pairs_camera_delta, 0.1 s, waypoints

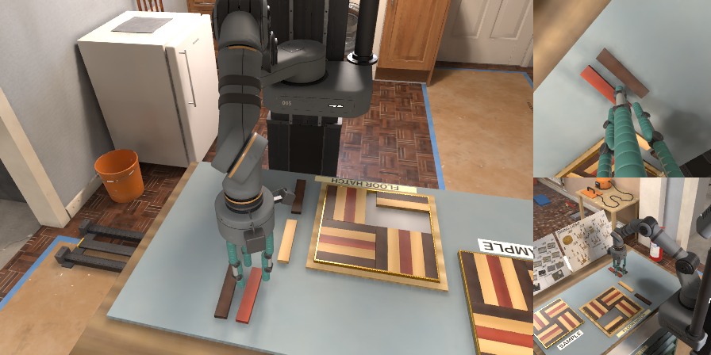R -31 190 757, 3 77 64, -97 -12 20, 44. Base. Camera 667, -4 -77 -64

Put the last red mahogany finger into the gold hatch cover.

position x=+0 y=+5 z=+5 rotation rx=-0.3 ry=+0.0 rz=-0.3 | base forward=+0 left=+0 turn_left=+0.1
